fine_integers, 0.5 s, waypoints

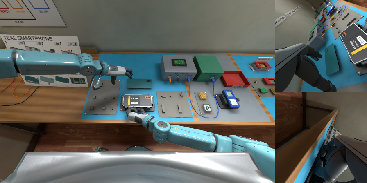R 386 15 9, 84 5 -54, -4 100 3, 4, tips 17 33 106, 18 61 108, 6 43 74. L 520 90 102, 23 -7 -97, -32 94 -14, 88, tips 15 5 125, 21 -98 126, 4 -98 125. Base. Head 0 58. Camera 137 0 587, 53 0 -85, 0 -100 0
38606,1517,865,-210,21367,529,372,1699,3325,10617,1791,6087,10820,641,4309,7358,52005,8978,10247,-5008,28785,-1618,8793,1522,472,12470,2134,-9809,12571,417,-9833,12518,0,0,0,13,10126

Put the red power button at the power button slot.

38748,1377,692,625,21272,65,624,1796,3097,10778,1814,5988,10768,633,4341,7396,52014,8980,10236,-5008,28787,-1618,8745,1528,463,12474,2128,-9842,12567,422,-9809,12543,8,5,1,20,10100
